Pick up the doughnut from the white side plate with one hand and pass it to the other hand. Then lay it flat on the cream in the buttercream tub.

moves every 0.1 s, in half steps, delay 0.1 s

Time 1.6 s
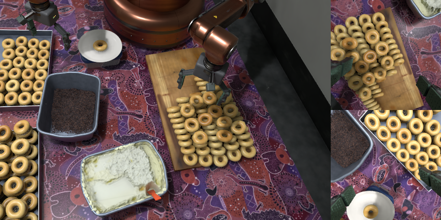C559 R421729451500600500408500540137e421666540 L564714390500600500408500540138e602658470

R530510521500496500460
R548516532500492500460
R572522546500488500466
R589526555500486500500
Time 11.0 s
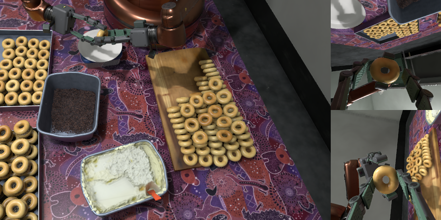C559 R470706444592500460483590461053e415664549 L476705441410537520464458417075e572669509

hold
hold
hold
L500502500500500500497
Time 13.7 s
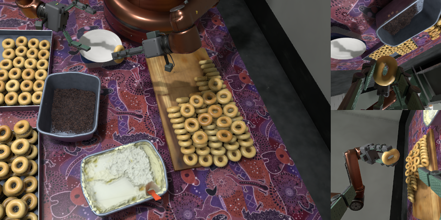C559 R463706447592500460483591461138e412662550 L495708419425564519441450436048e582668487

L525516391469516471500
L523516390470514469500
L521516388470514469500
L521516388468514469500
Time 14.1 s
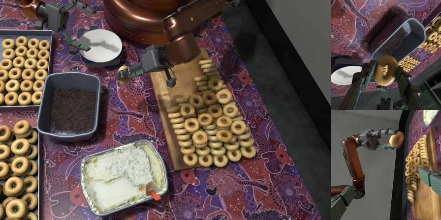C559 R463706447592500460483591461138e412663550 L499711398441580512426452453048e582665468

L521516388467516471500
L521516390469516471500
L521516388469516471500
L521518390467514471500
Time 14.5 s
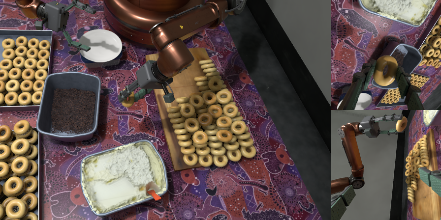C559 R463706447592500460483591461138e412663550 L503714377458591501413460470048e579659452

L521524390467514471500
L520528392467516471500
L520536394469516471500
L520544396467516471500
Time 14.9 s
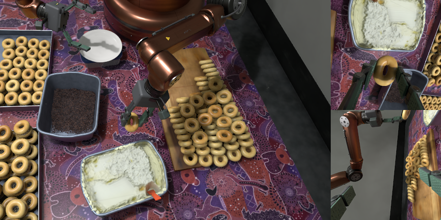C559 R463706447592500460483591461138e412663550 L507719357475596486405473486048e574653440

L518556404467514471500
L516568413467514471500
L512578433469514471500
L508580453472514476500
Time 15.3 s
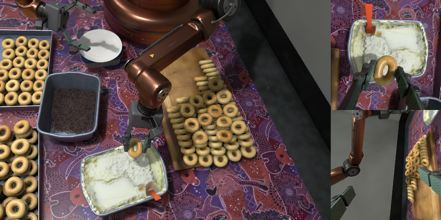C559 R463706447592500460483591461138e412662550 L510730340491595469400490499048e564649433

L503570476479510481500
L502554490486506489500
L498536500
L498518502496502499500
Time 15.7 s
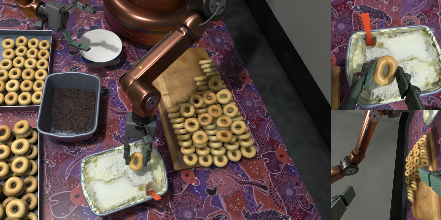C559 R463706447592500460483591461138e412663550 L511740336498592460400500505048e556649433

L498506502
hold
hold
hold
L500510500
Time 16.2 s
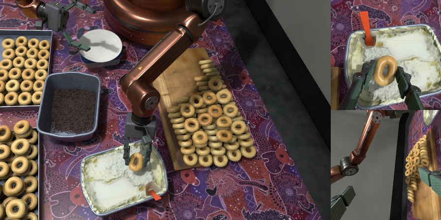C559 R463706447592500460483591461138e412662550 L511741336497591459400500506048e556650434

L500520500
L498534500
L500542500
L500540502
